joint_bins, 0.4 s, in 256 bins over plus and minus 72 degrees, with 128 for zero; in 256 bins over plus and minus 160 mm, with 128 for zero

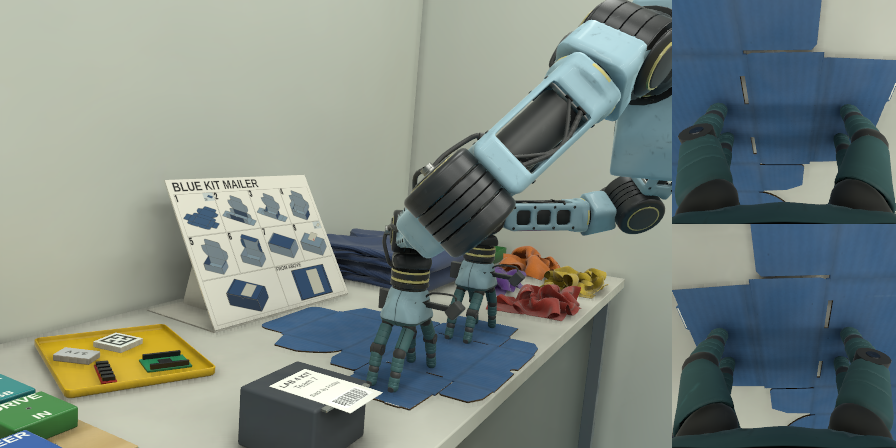R joints 26 24 -57 91 34 -87 -47, 403 -98 15, 1 0 -100, -13 99 0, 112, tips 18 -67 131, 19 67 130, -19 67 131, -19 -66 131. L joints 24 46 -61 105 44 -79 -31, 362 198 14, 0 0 -100, -12 99 0, 112, tips 18 66 130, 19 -67 130, -19 -67 131, -19 67 130. Torso joints 791. Base. Camera -199 1068 392, 63 -76 -15, -76 -64 6

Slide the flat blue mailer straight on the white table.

129 131 132 135 133 124 127 188 128 142 128 128 116 127 128 115 127 128 142 128 129 133 132 136 134 126 129 192 128 116 128 128 139 127 128 139 127 128 118 127 128 128 128 128
